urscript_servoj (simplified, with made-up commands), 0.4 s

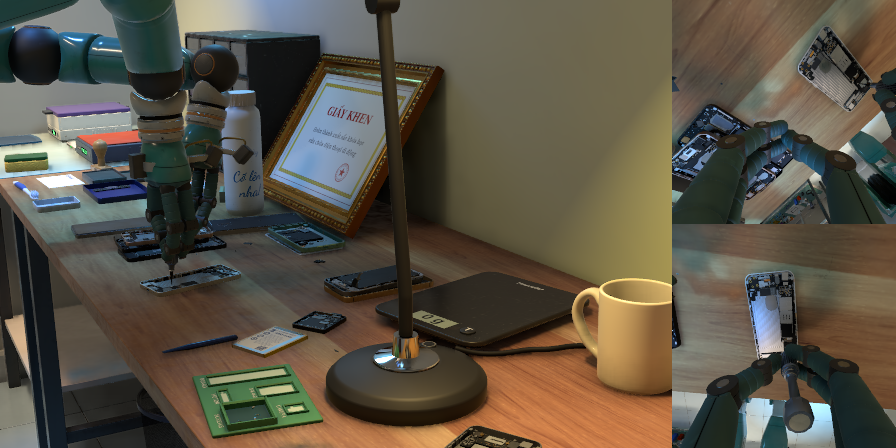R joints 131 48 -112 100 106 -60 152, 500 -78 59, 1 0 -100, 16 -99 0, 4, tips 0 -10 145, 12 9 146, -12 13 146. L joints 107 35 -73 59 -77 93 -91, 562 49 56, -29 -12 -95, -70 -65 29, 0, tips 0 6 145, 12 -4 146, -12 -3 146. Torso joints 383. Base. Camera 172 -1256 391, 43 87 -25, 90 -45 -2
right: servoj([2.2918, 0.8448, -1.9504, 1.7536, 1.8505, -1.0446, 2.6487])
right: rq_move(248)
right: set_thumb([0.000, -0.010, 0.145])
right: set_index([0.012, 0.009, 0.146])
right: set_middle([-0.012, 0.013, 0.146])
left: servoj([1.8601, 0.6098, -1.2779, 1.0379, -1.3479, 1.6157, -1.5810])
left: rq_move(255)
left: set_thumb([0.000, 0.006, 0.145])
left: set_index([0.012, -0.004, 0.146])
left: set_middle([-0.012, -0.003, 0.146])
set_torso([0.383])
set_base([0.000, 0.000, 0.0000])

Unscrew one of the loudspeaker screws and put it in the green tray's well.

right: servoj([2.2866, 0.8419, -1.9519, 1.7519, 1.8454, -1.0402, 2.6502])
right: rq_move(255)
right: set_thumb([0.000, 0.005, 0.138])
right: set_index([0.012, 0.004, 0.144])
right: set_middle([-0.012, -0.005, 0.137])
left: set_thumb([0.000, 0.004, 0.144])
left: set_index([0.012, -0.002, 0.145])
left: set_middle([-0.012, -0.002, 0.146])
